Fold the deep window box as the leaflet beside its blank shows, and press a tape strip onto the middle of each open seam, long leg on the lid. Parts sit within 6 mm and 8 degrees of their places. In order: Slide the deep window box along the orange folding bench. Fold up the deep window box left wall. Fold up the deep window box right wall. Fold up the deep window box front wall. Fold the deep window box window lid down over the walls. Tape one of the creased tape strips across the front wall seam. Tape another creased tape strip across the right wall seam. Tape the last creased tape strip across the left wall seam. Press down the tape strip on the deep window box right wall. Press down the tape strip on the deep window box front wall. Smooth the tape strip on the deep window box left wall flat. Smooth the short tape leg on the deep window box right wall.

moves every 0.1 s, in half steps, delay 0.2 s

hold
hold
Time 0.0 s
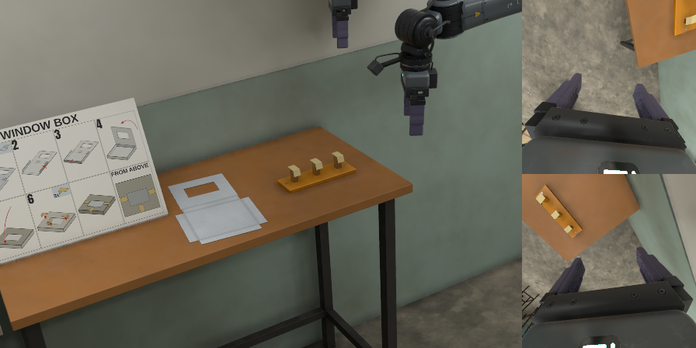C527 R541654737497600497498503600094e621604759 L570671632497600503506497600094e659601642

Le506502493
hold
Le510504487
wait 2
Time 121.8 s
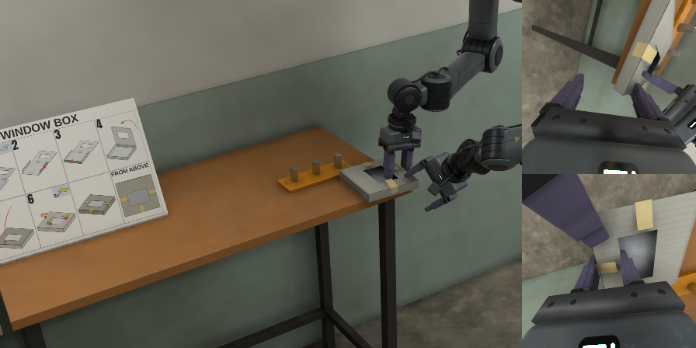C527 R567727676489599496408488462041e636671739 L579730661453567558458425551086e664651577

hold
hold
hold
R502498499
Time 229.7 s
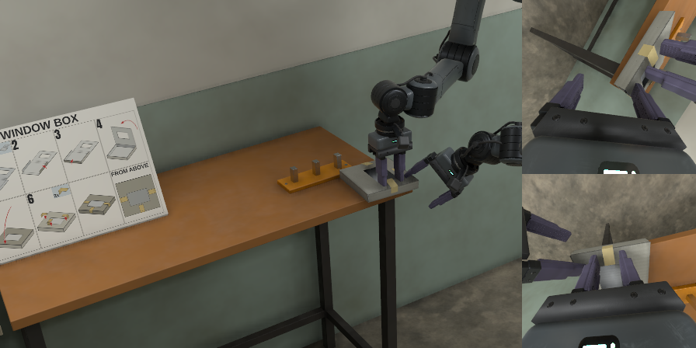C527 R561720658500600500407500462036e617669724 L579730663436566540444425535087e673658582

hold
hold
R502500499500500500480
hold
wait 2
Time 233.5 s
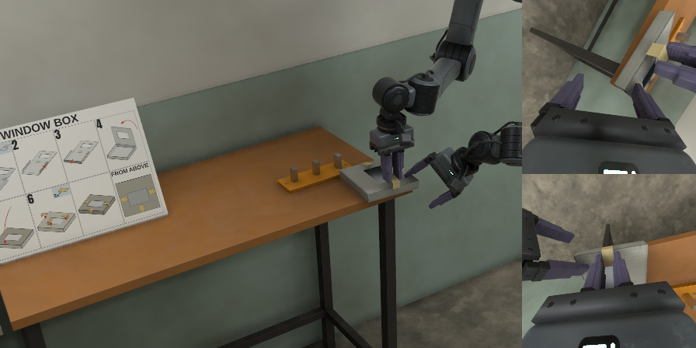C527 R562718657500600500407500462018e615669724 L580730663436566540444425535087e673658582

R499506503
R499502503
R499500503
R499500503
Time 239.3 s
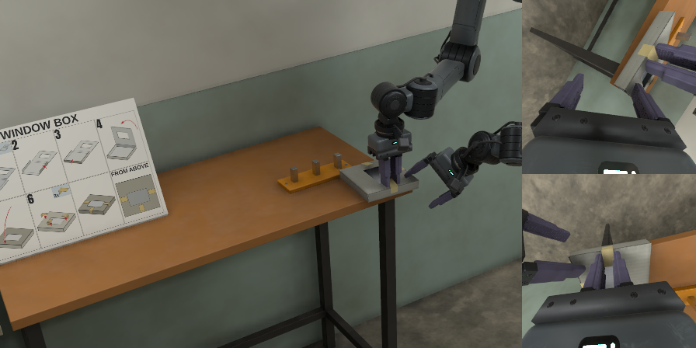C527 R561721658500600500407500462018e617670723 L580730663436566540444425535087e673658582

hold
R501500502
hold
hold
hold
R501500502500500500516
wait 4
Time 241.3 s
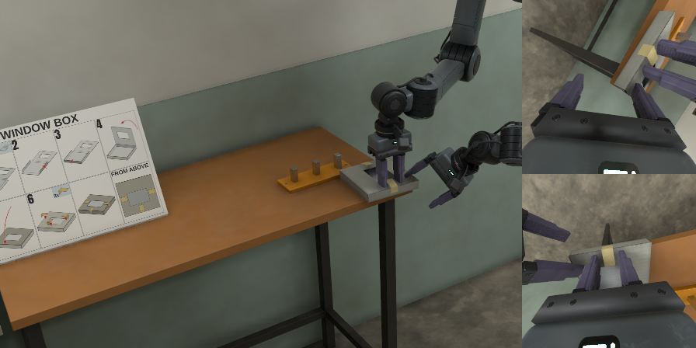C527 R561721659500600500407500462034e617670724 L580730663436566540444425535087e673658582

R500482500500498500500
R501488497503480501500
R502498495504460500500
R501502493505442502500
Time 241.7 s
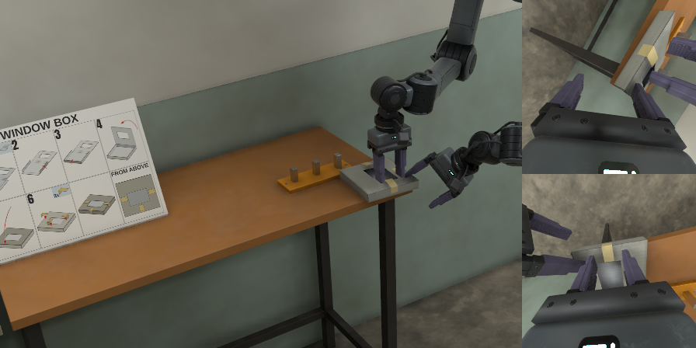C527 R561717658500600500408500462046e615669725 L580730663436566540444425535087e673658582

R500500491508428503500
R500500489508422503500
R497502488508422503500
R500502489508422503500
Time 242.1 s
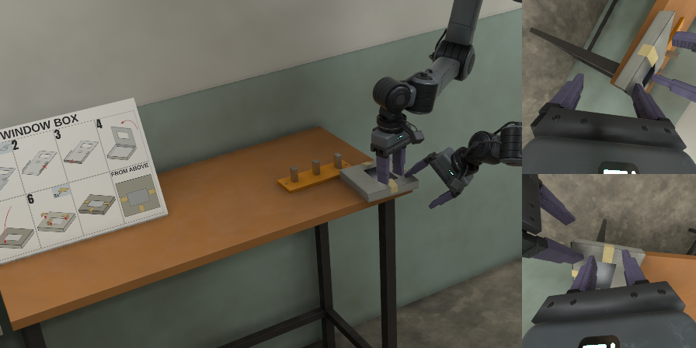C527 R561717657497600504431501427046e614669725 L580730663436566540444425535087e673658582

R500500489508422503500
R500500489505422502500
R499500487505426502500
R500502489505436502500
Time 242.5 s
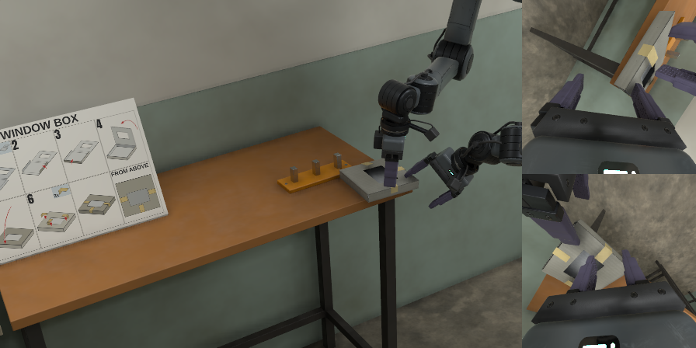C527 R561717654491599507485506401046e613669726 L580730663436566540444425535087e673658582

R500502491505452502500
R502510495503474501500
R502516495
R503516497
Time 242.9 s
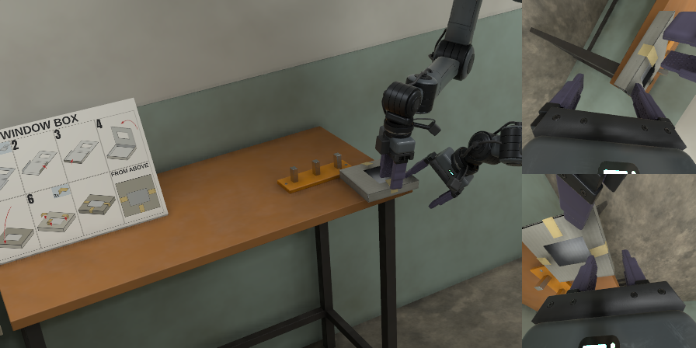C527 R560717652487599506533510406046e614669726 L580730663436566540444425535087e673658582

R502512499
R501510502500500500500
R499508503
hold
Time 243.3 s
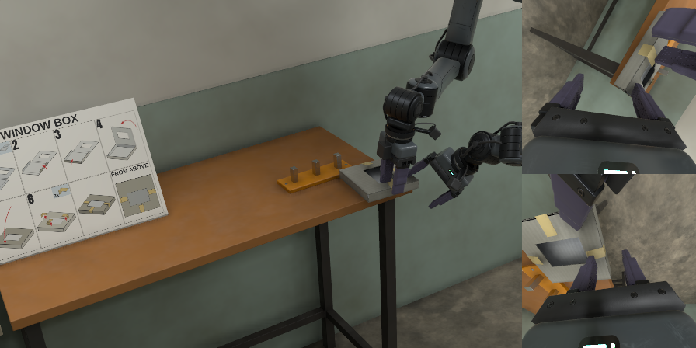C527 R560720651486599506537511408046e614669726 L580730663436566540444425535087e673658582

R501504502
hold
hold
hold
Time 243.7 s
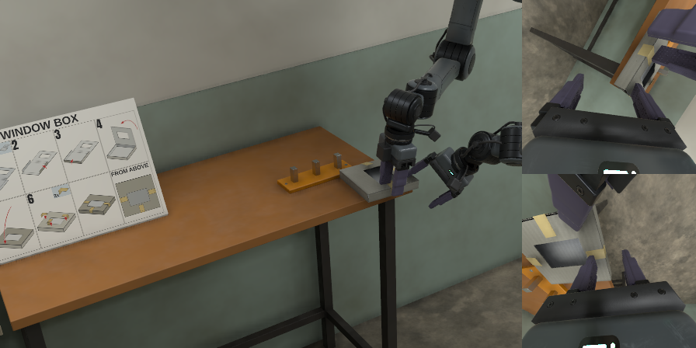C527 R560722652486599506537511408046e615669726 L580730663436566540444425535087e673658582

hold
hold
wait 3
R500502500
hold
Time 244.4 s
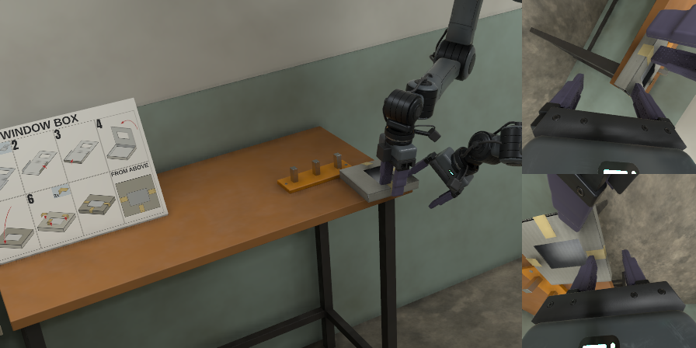C527 R560722652486599506537511408046e615669726 L580730663436566540444425535087e673658582

hold
hold
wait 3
R502498499
hold
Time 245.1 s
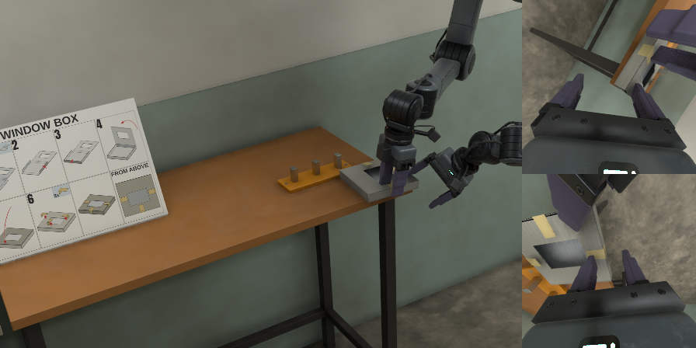C527 R560722652486599506537511408046e614669726 L580730663436566540444425535087e673658582

R500498500
hold
hold
hold
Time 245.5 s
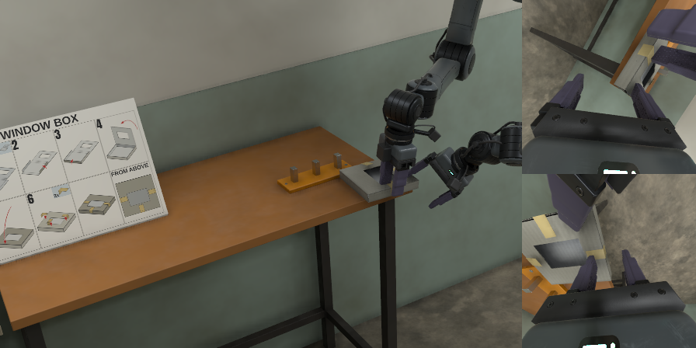C527 R560721652486599506537511408046e614669726 L580730663436566540444425535087e673658582

R503502501
R503504501
hold
hold
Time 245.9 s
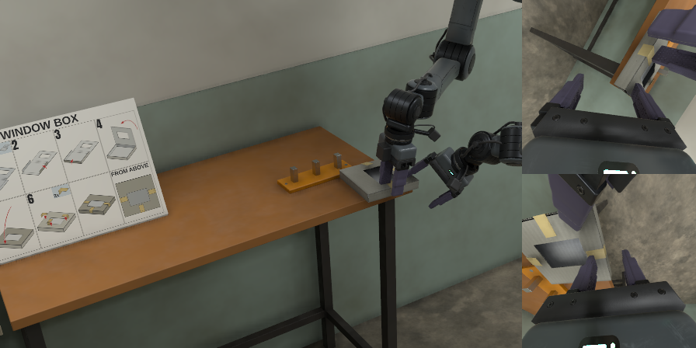C527 R560721652486599506537511408046e614669726 L580730663436566540444425535087e673658582

R500502500
hold
hold
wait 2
R502500499
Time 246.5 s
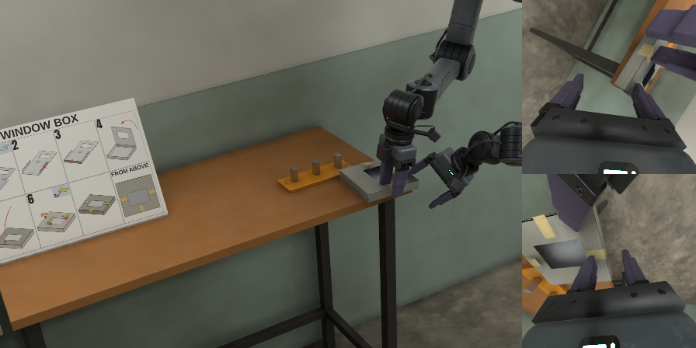C527 R560722652486599506537511408046e615669726 L580730663436566540444425535087e673658582

R502498499
hold
R500498500
hold
hold
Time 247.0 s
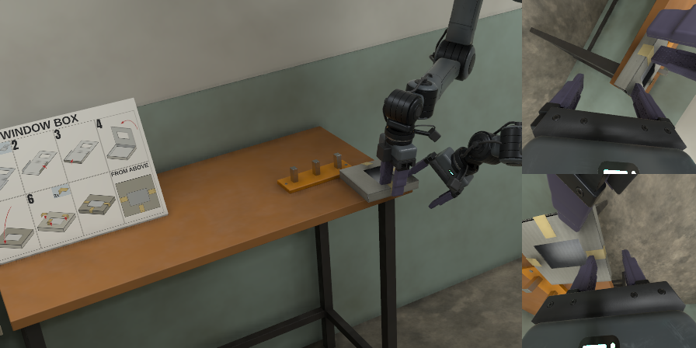C527 R560722652486599506537511408046e614669726 L580730663436566540444425535087e673658582

hold
R503502501
R503504501
R501506502
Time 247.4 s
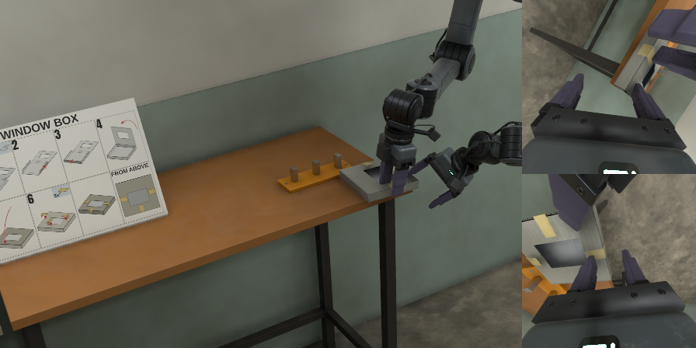C527 R560721652486599506537511408046e614669726 L580730663436566540444425535087e673658582

hold
hold
hold
hold
hold
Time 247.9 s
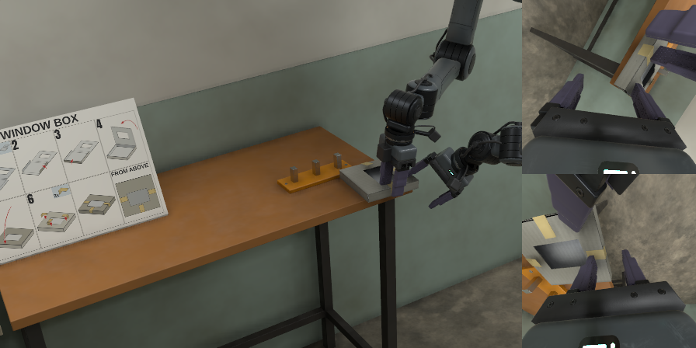C527 R560722652486599506537511408046e615669726 L579730663436566540444425535087e673658582

hold
R500500500
R500498500
hold
R502498499
R502498499
hold
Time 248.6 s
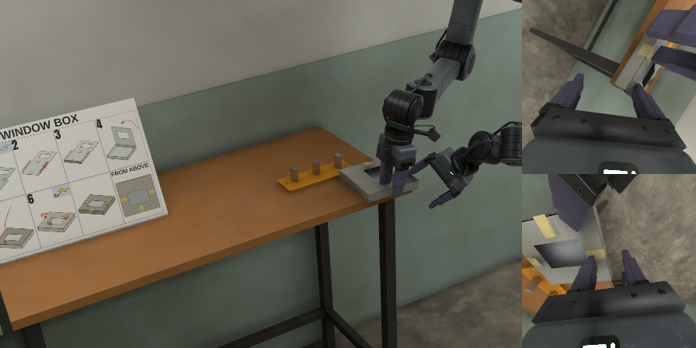C527 R560722652486599506537511408046e614669726 L579730663436566540444425535087e673658582

hold
R501492502500500500488
R501484502
R500482500
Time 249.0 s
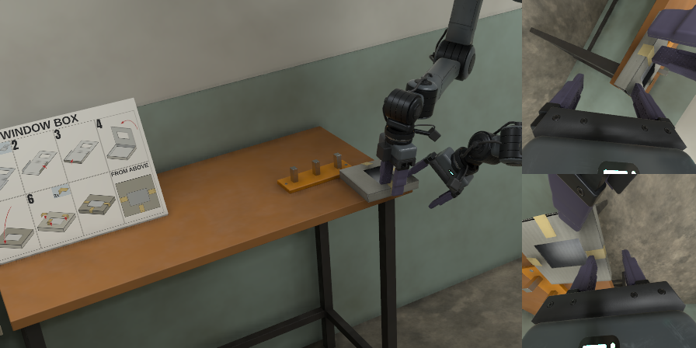C527 R560721652486599506537511408046e614669726 L579730663436566540444425535087e673658582

R501484502500504500500
R502490504497520499500
R502496505497540497500
R502500510495558498500
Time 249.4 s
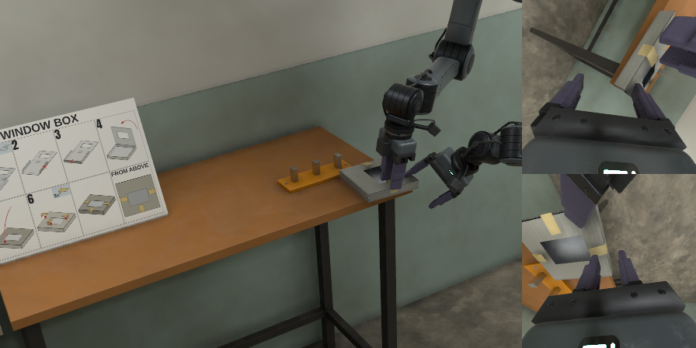C527 R560718652486599506535511407034e614669726 L579730663436566540444425535087e673658582

R503500512493572499500
R503500512492578497500
R502498510492578497500
R502498510494576496500
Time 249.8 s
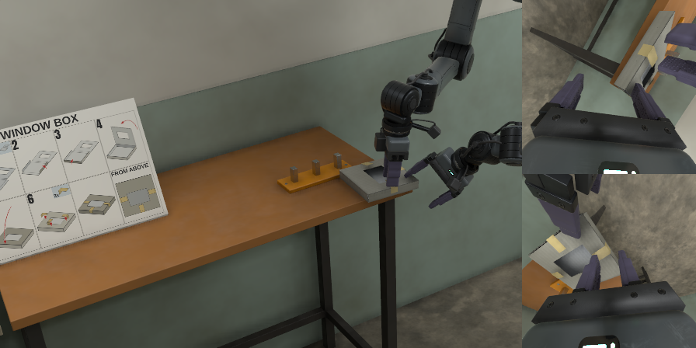C527 R560717654490599507494506400034e614669726 L579730663436566540444425535087e673658582

R502500510494576496500
R502500510492578497500
R503500512492576497500
R502500510494564496500
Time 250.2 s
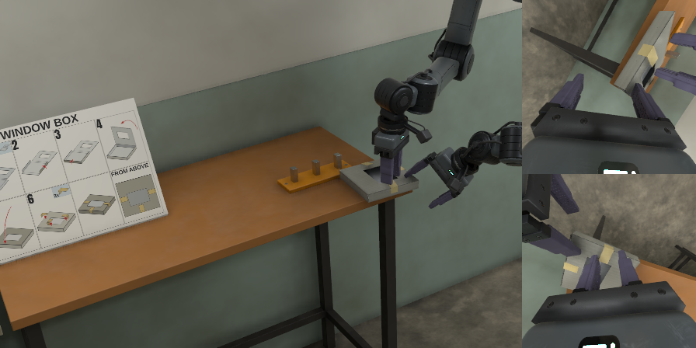C527 R561717656497600505439502421034e613669725 L579730663436566540444425535087e673658582

R502502505497548497500
R502510504497526499500
R501518502500508500500
R503518501
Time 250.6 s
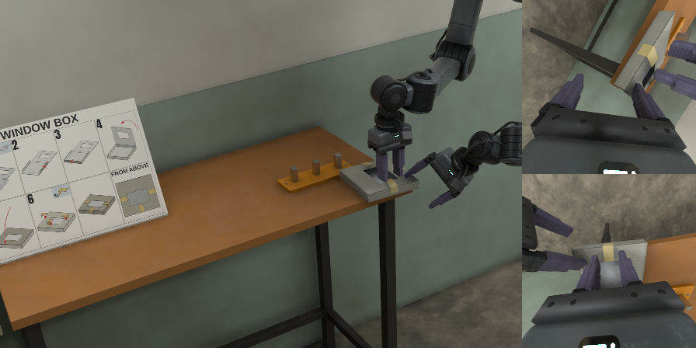C527 R561717658500600500409500459034e614669725 L579730663436566540444425535087e673658582

R502514499
R500510500
R500506500
hold
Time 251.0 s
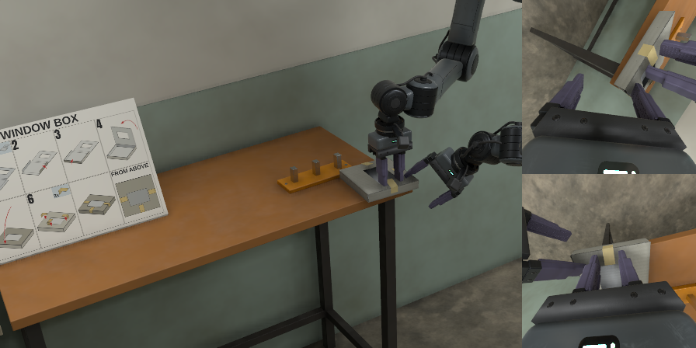C527 R561720658500600500407500463034e616669724 L579730663436566540444425535087e673658582

hold
hold
R500500500500500500482
hold
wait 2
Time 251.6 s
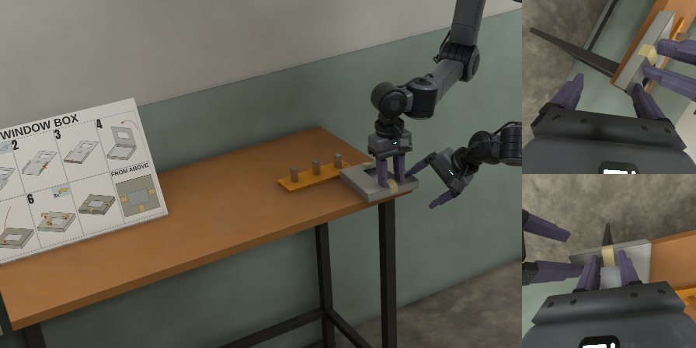C527 R561721658500600500407500462034e617669723 L580730663436566540444425535087e673658582

hold
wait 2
R502502499500500500497
hold
hold
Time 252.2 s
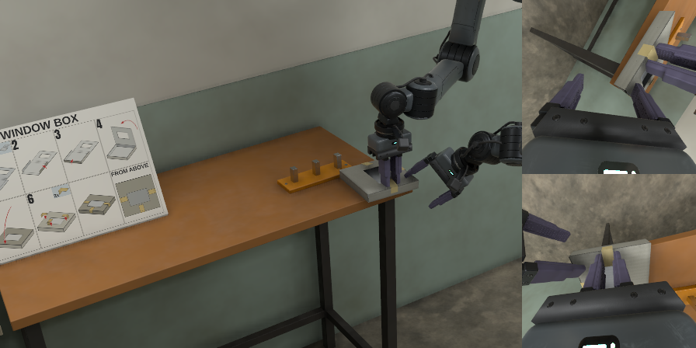C527 R561721658500600500407500462018e616669723 L580730663436566540444425535087e673658582

hold
R502500499503500503500
R502498499508500503500
R502498499511500504500
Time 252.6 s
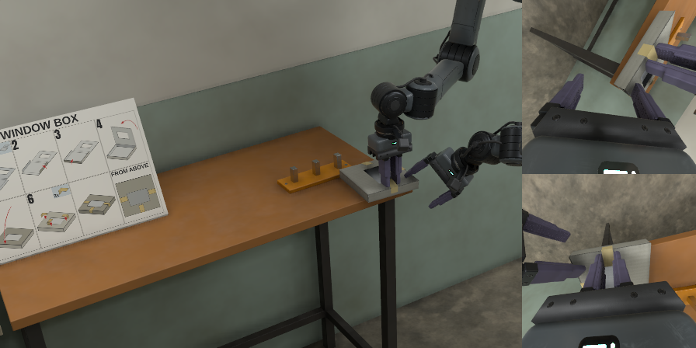C527 R561721658499600502407500462018e616669724 L580730663436566540444425535087e673658582

R502498499511500504500
hold
hold
R500498500
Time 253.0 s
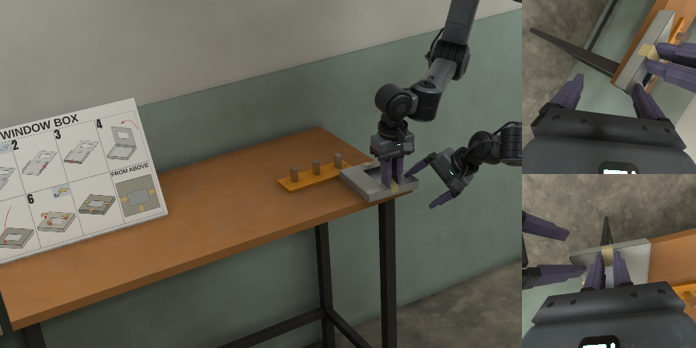C527 R561721658497600508407500462018e611668725 L580730663436566540444425535087e673658582

R502492499
R503484497
R504476494496500500500
R504472489489500496500
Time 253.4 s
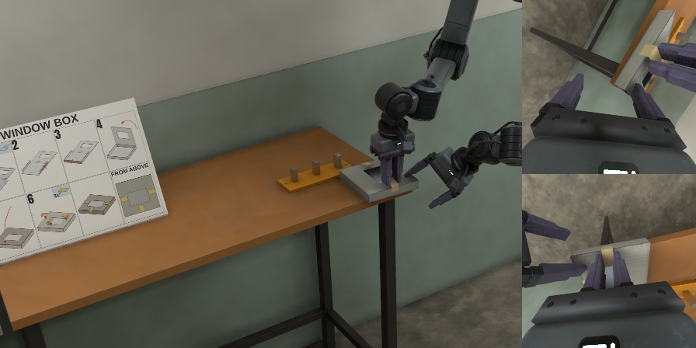C527 R562719658497600508407500462018e610668725 L580730663436566540444425535087e673658582

R506474489486500493500
R505480491
R503490497
R502496499
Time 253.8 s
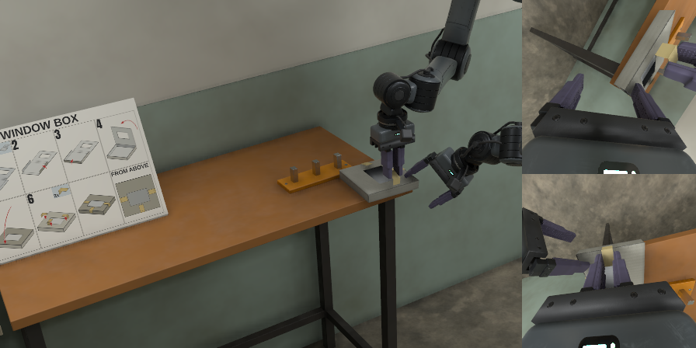C527 R562714656500600500407500463018e611668725 L580730663436566540444425535087e673658582

R500502500
R499518503
R499532507
R500536509
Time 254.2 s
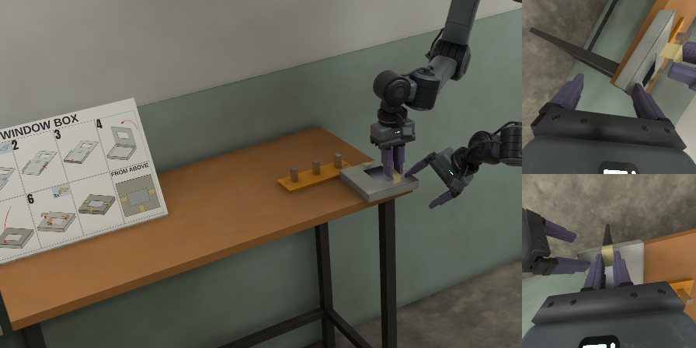C527 R562713655500600500407500462018e611668725 L580730663436566540444425535087e673658582

R497530508
R498520505
R500512504
R501506502
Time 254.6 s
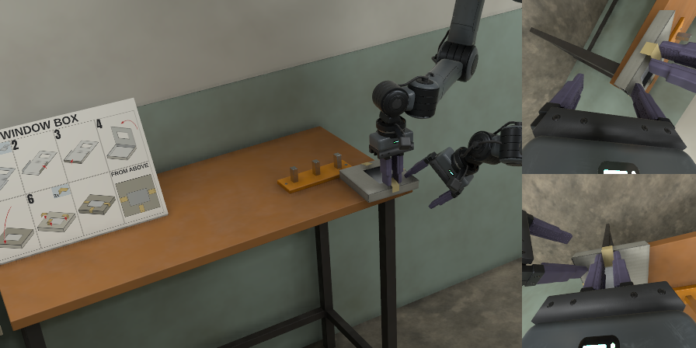C527 R562720657500600500407500462018e615669723 L580730663436566540444425535087e673658582

R499502503
hold
hold
R501500502
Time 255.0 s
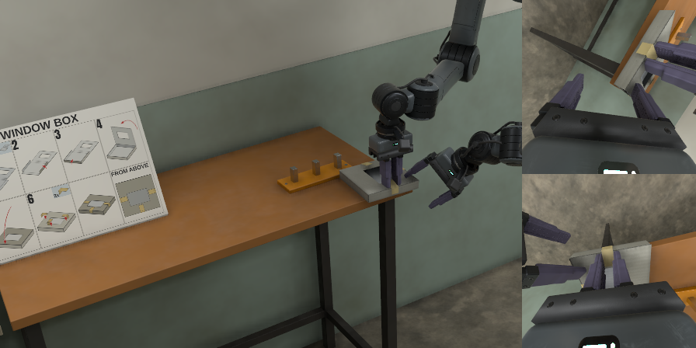C527 R561721658500600500407500462018e617669723 L580730663436566540444425535087e673658582

hold
hold
hold
R500500500
hold
R501500502
R501500502
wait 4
R501500502
R499500503
hold
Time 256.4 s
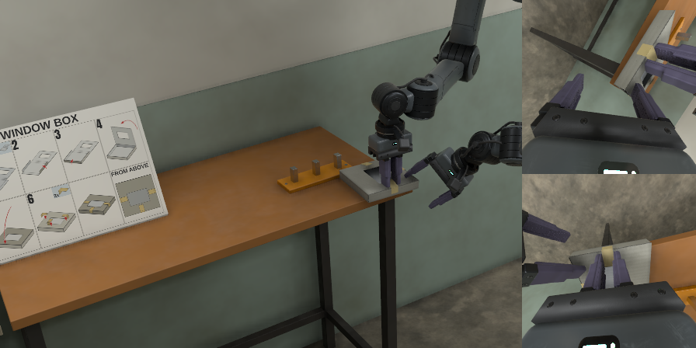C527 R561721658500600500407500462018e617669723 L580730663436566540444425535087e673658582

hold
hold
hold
hold
R501502502
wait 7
R502500499500500500515
hold
hold
hold
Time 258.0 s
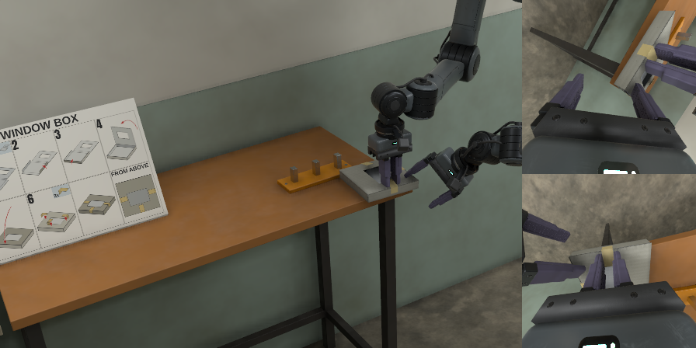C527 R561721658500600500407500462018e617669723 L579730663436566541444425535087e673658582

hold
hold
hold
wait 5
R501492502500500500513
